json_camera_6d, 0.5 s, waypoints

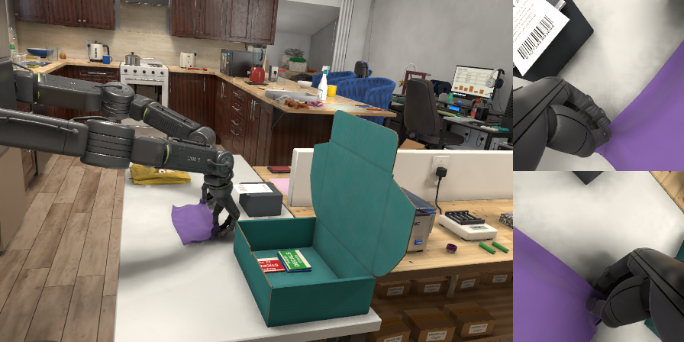R -110 160 1075, -47 87 16, 82 36 45, 0, tips 14 39 102, 18 49 106, 3 47 104, -10 43 102, -23 45 92. L -164 97 1248, -47 87 17, -86 -41 -30, 0, tips 15 -38 102, 19 -49 106, 4 -46 104, -11 -42 102, -23 -44 92. Base. Camera 1302, 9 -95 -31
{"right": {"position": [-0.110, 0.160, 1.075], "rotation": [-0.326, -0.345, 0.880, 0.819, 0.362, 0.445], "gripper": 0.000, "thumb": [0.014, 0.039, 0.102], "index": [0.018, 0.049, 0.106], "middle": [0.003, 0.047, 0.104], "ring": [-0.010, 0.043, 0.102], "little": [-0.023, 0.045, 0.092]}, "left": {"position": [-0.164, 0.097, 1.248], "rotation": [0.190, 0.286, -0.939, -0.862, -0.409, -0.299], "gripper": 0.000, "thumb": [0.015, -0.038, 0.102], "index": [0.019, -0.049, 0.106], "middle": [0.004, -0.046, 0.104], "ring": [-0.011, -0.042, 0.102], "little": [-0.023, -0.044, 0.092]}, "base": [0.000, 0.000, 0.000]}

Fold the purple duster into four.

{"right": {"position": [-0.104, 0.159, 1.077], "rotation": [-0.320, -0.346, 0.882, 0.823, 0.361, 0.439], "gripper": 0.021, "thumb": [0.013, 0.023, 0.104], "index": [0.017, 0.053, 0.106], "middle": [0.003, 0.054, 0.105], "ring": [-0.010, 0.053, 0.102], "little": [-0.023, 0.055, 0.092]}, "left": {"position": [-0.157, 0.097, 1.250], "rotation": [0.191, 0.281, -0.941, -0.865, -0.405, -0.297], "gripper": 0.021, "thumb": [0.012, -0.023, 0.105], "index": [0.018, -0.055, 0.105], "middle": [0.003, -0.056, 0.105], "ring": [-0.011, -0.055, 0.102], "little": [-0.023, -0.056, 0.092]}, "base": [0.000, 0.000, 0.000]}
